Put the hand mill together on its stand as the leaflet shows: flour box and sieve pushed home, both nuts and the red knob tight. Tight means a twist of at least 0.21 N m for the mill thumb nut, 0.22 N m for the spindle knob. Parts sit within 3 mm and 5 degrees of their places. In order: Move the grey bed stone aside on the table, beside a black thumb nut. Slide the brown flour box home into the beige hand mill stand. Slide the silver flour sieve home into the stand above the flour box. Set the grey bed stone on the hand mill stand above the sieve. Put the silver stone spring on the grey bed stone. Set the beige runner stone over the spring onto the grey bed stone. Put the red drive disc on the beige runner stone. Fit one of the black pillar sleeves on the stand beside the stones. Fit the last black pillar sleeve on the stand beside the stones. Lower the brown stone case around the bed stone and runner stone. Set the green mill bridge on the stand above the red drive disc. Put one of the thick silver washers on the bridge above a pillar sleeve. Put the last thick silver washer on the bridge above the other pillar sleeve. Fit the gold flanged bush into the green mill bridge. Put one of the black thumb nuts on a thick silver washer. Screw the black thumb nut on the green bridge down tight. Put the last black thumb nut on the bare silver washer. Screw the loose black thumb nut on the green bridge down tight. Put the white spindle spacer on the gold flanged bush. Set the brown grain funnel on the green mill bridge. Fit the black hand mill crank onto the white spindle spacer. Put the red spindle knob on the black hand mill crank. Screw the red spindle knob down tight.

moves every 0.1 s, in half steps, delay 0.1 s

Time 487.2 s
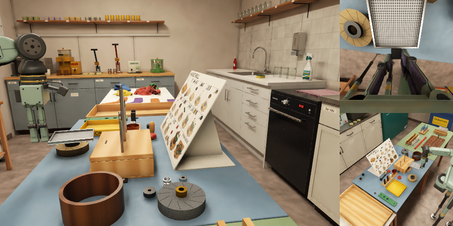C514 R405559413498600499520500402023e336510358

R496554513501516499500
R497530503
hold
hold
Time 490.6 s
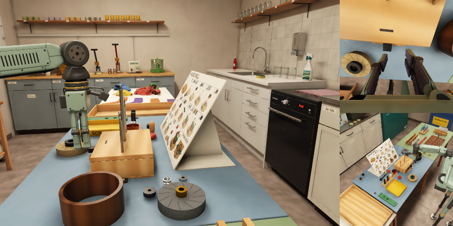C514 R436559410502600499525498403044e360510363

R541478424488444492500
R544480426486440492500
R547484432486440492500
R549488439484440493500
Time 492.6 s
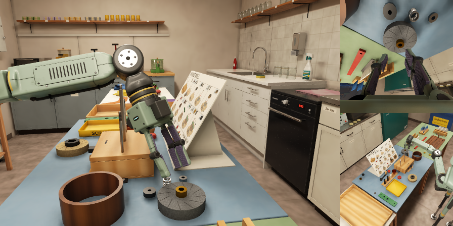C514 R502559367539587469565498576044e388521377

R516528504496492499500
hold
hold
hold
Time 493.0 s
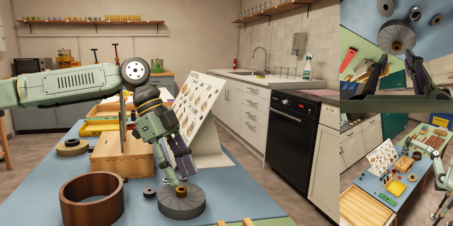C514 R505564367541586469561500579044e391524378

R501520501
R500536503
R499536501
R500520500
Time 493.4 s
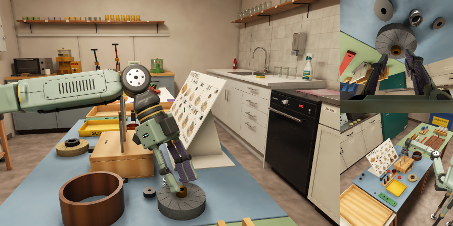C514 R505569368541586469561500579044e391525377

R500510500
hold
hold
R500500500500500500460
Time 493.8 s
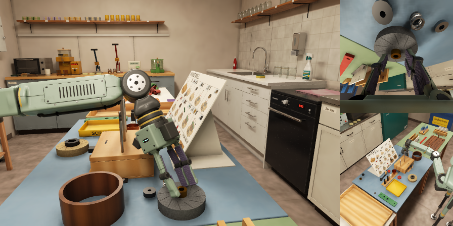C514 R505571368541586469561500579044e391527377

R500500500500500500460
R500500500500500500460
R500500500500500500460
hold
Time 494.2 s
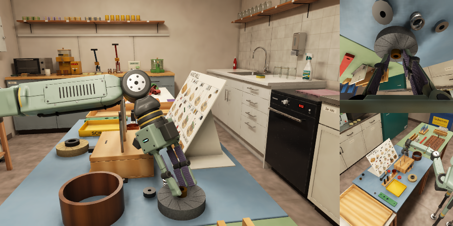C514 R505571368541586469561500579029e391527377

hold
hold
hold
hold
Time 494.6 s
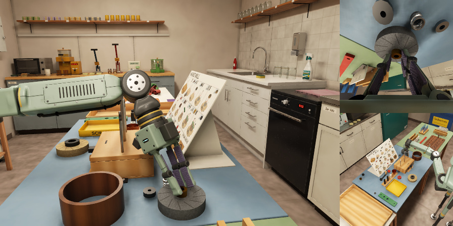C514 R505571367541586469561500579025e391527377

hold
R499464501500498500500
R499426504
R492388512499492499500
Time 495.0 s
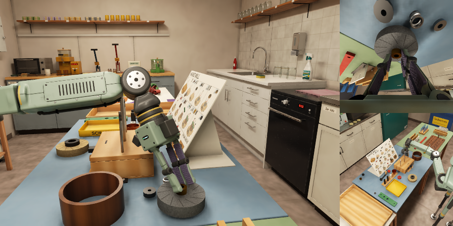C514 R505567368541586469560500580024e391526377

R482376522499488499500
R474372531499484499500
R468376541500482500500
R459386552500480500500e473456500
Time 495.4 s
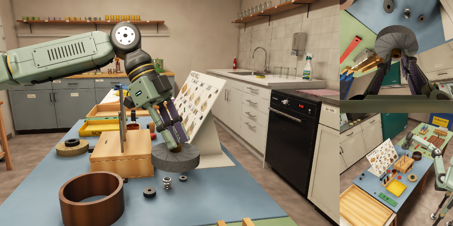C514 R501542373544586473552500585024e388515379

R454398561499478499500e473466494
R447404568499478499500e476478491
R443414573500478500500
R439422577500478500500
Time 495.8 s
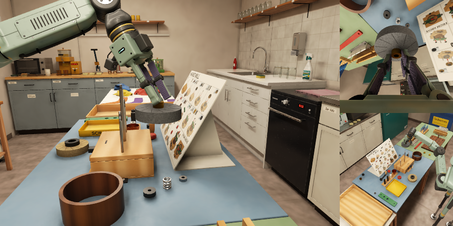C514 R491521387548586480538500593024e383507378

R436430583500478500500
R432440587500480500500
R430450593500480500500e486492495
R426462595500482500500e497508494
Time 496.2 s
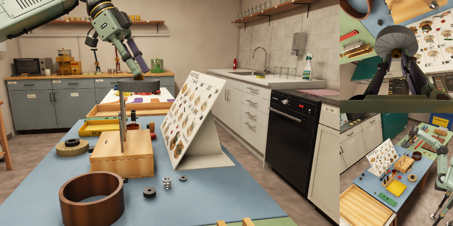C514 R477507405550586488523500597024e377500377

R431478586500486500500
R446500570501490501500
R463514545
R484514520
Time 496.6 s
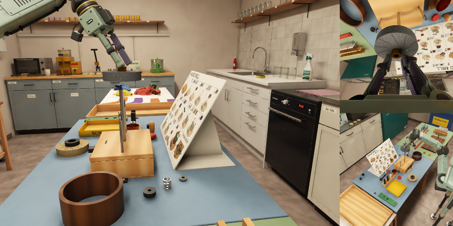C514 R464504421551586493513500599024e376501376

R495504506501500499500
hold
R497496500
R499498501
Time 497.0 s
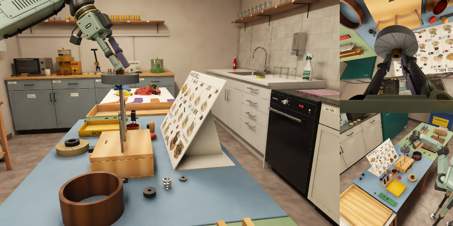C514 R463506423551586493513500599024e375502375

R497504500500500497500
R496512499501500496500
R497518497
R499520499501500499500
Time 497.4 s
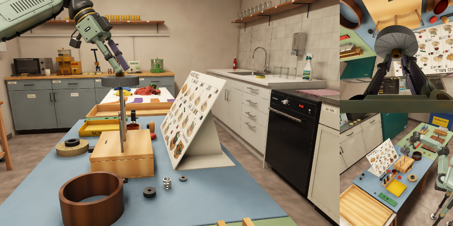C514 R463508423553585494513499599024e374503374

R500528500
R499540501
R499560499
R499570499
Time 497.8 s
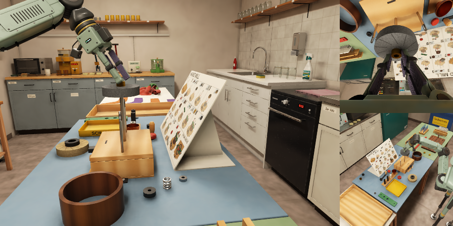C514 R463517423553584494513499599024e374507371

R497578500
R499578501
R497578500
R499576501
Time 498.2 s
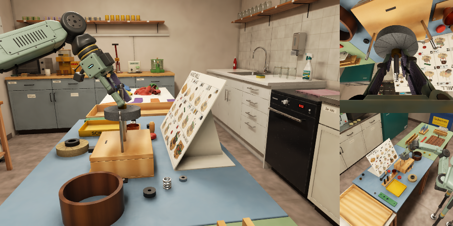C514 R463534423554584494514499599024e372516367

R499574501e498546485
R497568500
R497548500
R497524500
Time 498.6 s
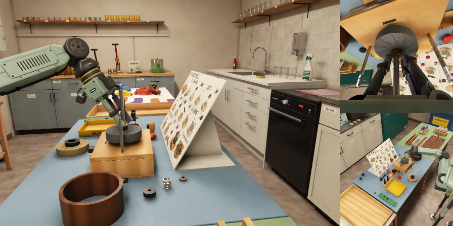C514 R463551423553584494513499599024e371525364

R497506500
hold
R500498500
hold
R500500500500500500514
hold
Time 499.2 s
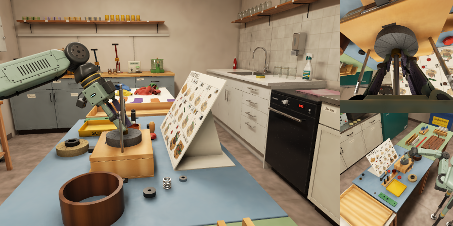C514 R463552423553584494513499599024e371527363

hold
R500502500
hold
hold
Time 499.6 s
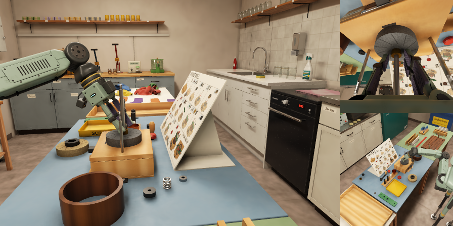C514 R463553423553584494514499599038e371527363

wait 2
R470482502
R442464506500498500503
R442456506500488503500
R455460504499478507500
